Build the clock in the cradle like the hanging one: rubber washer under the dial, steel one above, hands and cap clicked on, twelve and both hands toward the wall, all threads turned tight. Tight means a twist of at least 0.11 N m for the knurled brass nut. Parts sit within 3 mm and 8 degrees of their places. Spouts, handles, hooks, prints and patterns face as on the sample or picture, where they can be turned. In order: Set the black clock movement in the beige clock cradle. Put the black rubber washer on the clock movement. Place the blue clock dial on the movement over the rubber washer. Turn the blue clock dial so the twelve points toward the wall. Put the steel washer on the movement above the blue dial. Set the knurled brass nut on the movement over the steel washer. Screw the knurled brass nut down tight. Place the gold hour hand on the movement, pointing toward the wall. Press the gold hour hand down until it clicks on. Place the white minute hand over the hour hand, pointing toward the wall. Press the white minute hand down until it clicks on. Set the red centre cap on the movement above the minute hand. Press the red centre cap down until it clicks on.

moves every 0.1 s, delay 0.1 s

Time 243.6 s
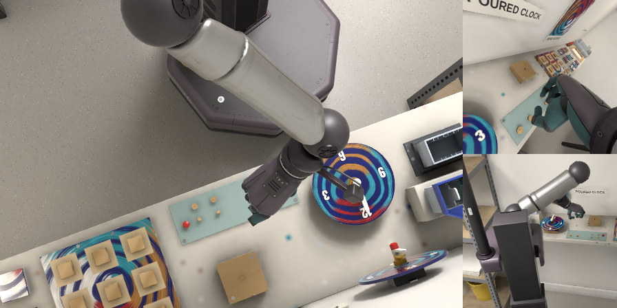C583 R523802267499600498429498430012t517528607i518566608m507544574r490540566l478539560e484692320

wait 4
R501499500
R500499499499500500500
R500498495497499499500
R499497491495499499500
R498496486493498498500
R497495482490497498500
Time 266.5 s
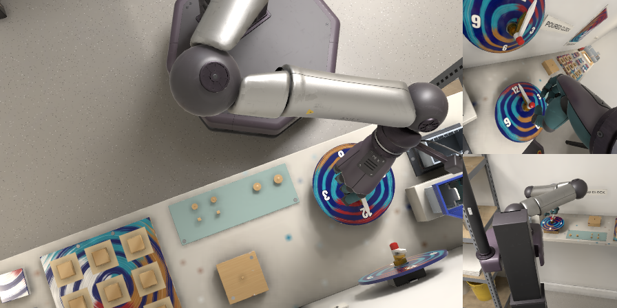C583 R564802276500600500436500423014t517527607i517568608m506544574r490541566l479539559e496723305

R497482507498501497500t497483509i498516509
R495476513495503495500e486492507
R491474521491505491500e476495512
R488475527488507488500
R487478531487508486500t501500500
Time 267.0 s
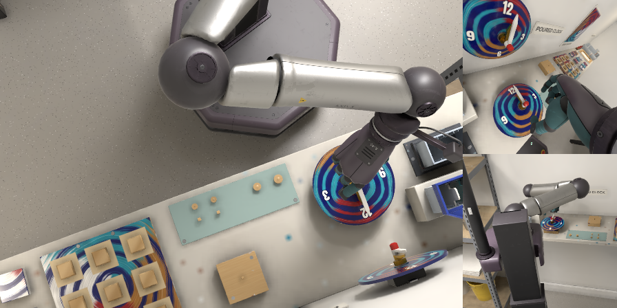C583 R562793281508599492433499426039t514509616i515584617m506544574r490541566l479539559e489721308

R487480533486508485500
R487481533486508485500
R487483532487507486500e478505516
R490487525490506489500e482507512
R493492517493504493500
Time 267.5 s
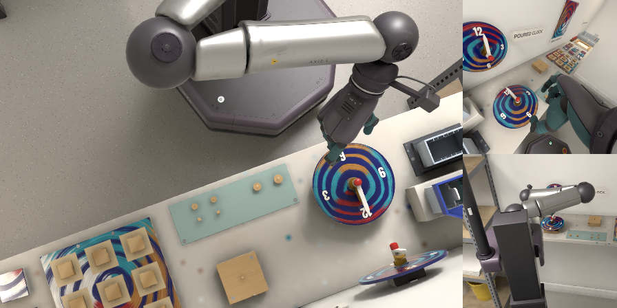C583 R558786292525593472425500434039t515510616i515584617m506544574r490541566l479539559e479721315

R496496510
R498498506498501498500
R499498504
hold
hold
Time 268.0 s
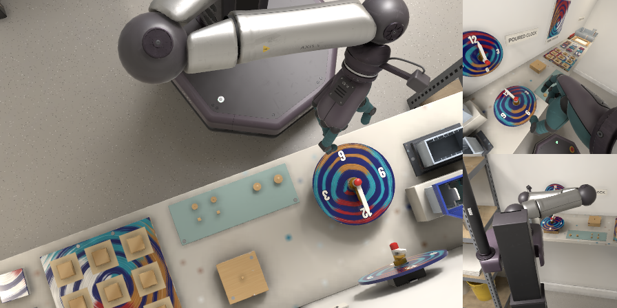C583 R557785295527591468424500435039t515510616i515584617m506544574r490541566l479539559e478722316

hold
hold
hold
hold
hold
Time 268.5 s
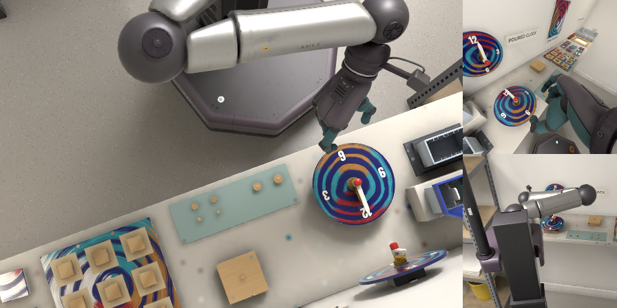C583 R557784295527591468424500435039t515510616i515584617m506544574r490541566l479539559e478722316

hold
hold
hold
hold
hold
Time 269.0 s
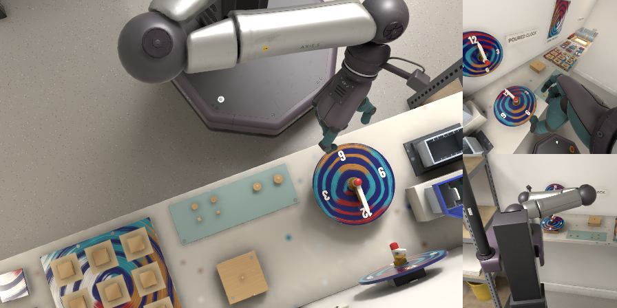C583 R557784295527591468424500435039t515510616i515584617m506544574r490541566l479539559e478722316

done
